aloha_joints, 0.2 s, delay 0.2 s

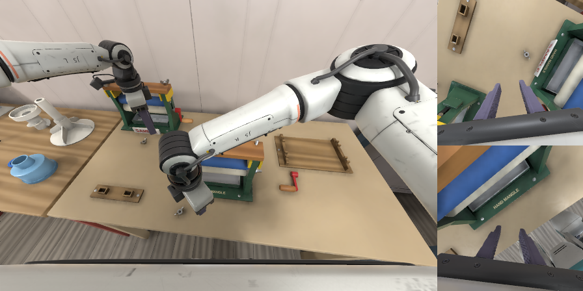R joints 96 -2 -106 106 -88 73 -22, 292 69 89, -1 0 -100, -78 -63 1, 46. L joints 104 34 -119 68 -70 76 -35, 575 273 141, -1 0 -100, 90 44 -1, 46. Torso joints 345. Base. Camera 146 0 548, 63 0 -77, 0 -100 0
[1.821, 0.589, -2.069, 1.187, -1.229, 1.334, -0.608, 0.36, 1.678, -0.037, -1.852, 1.849, -1.538, 1.269, -0.383, 0.36, 0.345, 0.000, 0.000, 0.000]

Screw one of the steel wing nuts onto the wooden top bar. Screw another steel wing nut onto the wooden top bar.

[1.672, 0.595, -2.071, 0.916, -1.224, 1.275, -0.699, 0.36, 1.622, -0.244, -1.846, 1.613, -1.531, 1.285, -0.519, 0.36, 0.345, 0.000, 0.000, 0.000]
